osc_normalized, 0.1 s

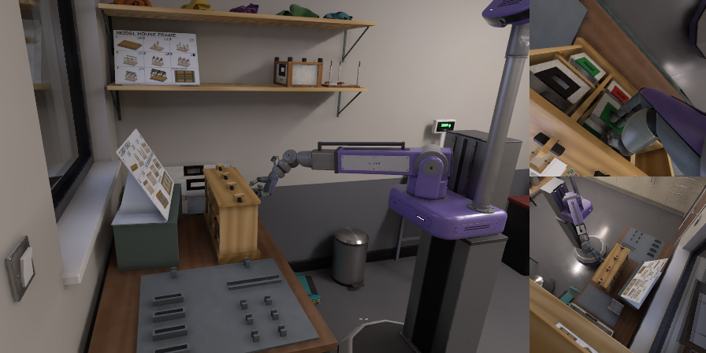R 670 -355 214, 99 6 -11, -11 -1 -99, 14, tips 15 33 122, 23 62 123, 6 62 123, -8 31 78, -18 32 70. Base. Camera 1027 1070 757, -27 -91 -31, -96 28 3

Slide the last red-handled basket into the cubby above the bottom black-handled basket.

[0.014, -0.001, -0.002, 0.004, -0.071, -0.008, 0.69, 0.000, 0.000, 0.000, 0.000, 0.000, 0.000, 0.000, 0.000, 0.000, 0.000, 0.000, 0.000, 0.000, 0.000, 0.000, 0.000, 0.000, 0.000]
